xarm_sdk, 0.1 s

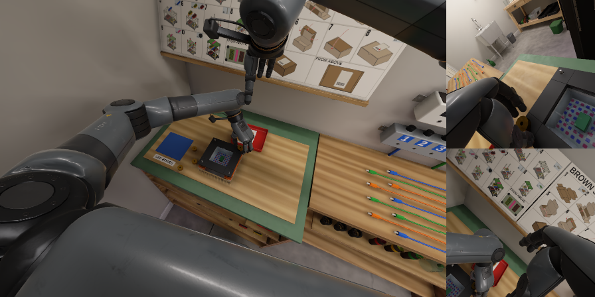R 503 50 453, 0 0 -100, 100 0 0, 96, tips 17 -13 122, 29 106 123, 6 107 125, -18 107 121. L 538 60 108, 0 1 -100, 52 85 0, 35, tips 16 -20 124, 26 -71 125, 6 -72 125, -13 -42 60. Base. Head 16 56. Camera 119 21 712, 54 15 -83, 28 -96 0
right.set_servo_cartesian([503.0, 50.3, 453.2, -180.0, 0.0, 90.1])
right.set_gripper_position(850)
right.move_thumb(16.8, -12.7, 121.9)
right.move_index(29.1, 106.0, 123.5)
right.move_middle(5.6, 107.0, 124.6)
right.move_ring(-18.0, 106.8, 121.1)
left.set_servo_cartesian([538.0, 60.3, 108.2, 179.8, -0.4, 148.6])
left.set_gripper_position(307)
left.move_thumb(16.3, -20.1, 123.6)
left.move_index(25.7, -71.0, 124.6)
left.move_middle(5.6, -71.7, 124.7)
left.move_ring(-13.4, -41.9, 59.7)
base.move(0.0, 0.0, 0.0)
head.move(16.0, 56.0)

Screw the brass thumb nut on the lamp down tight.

right.set_servo_cartesian([502.7, 49.1, 453.4, -180.0, 0.0, 90.0])
left.set_servo_cartesian([536.8, 56.4, 108.6, 180.2, -0.4, 174.6])
left.set_gripper_position(317)
left.move_thumb(17.0, -20.4, 123.3)
left.move_index(25.4, -72.7, 124.5)
left.move_middle(5.6, -72.5, 124.8)
left.move_ring(-13.4, -40.9, 64.6)
